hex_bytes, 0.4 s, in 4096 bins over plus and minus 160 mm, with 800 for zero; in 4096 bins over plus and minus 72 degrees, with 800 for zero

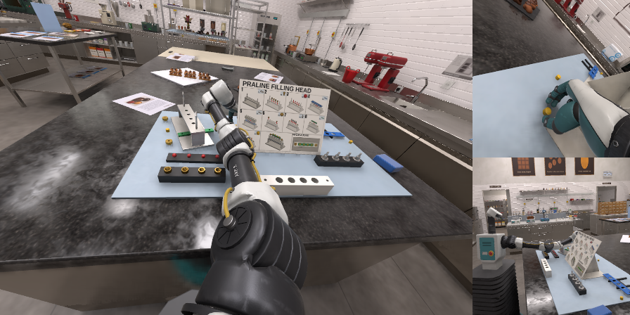R 53 410 777, 5 100 5, 84 -6 53, 26, tips 15 26 124, 24 67 126, 6 67 126, -10 40 66, -21 39 59. Base. Head -75 38. Camera 442, 8 64 77, 99 -13 0

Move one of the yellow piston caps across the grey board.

7F87FB829800800800E8F80283F7FF8017B58018007B1801800800800800800800800800800800800
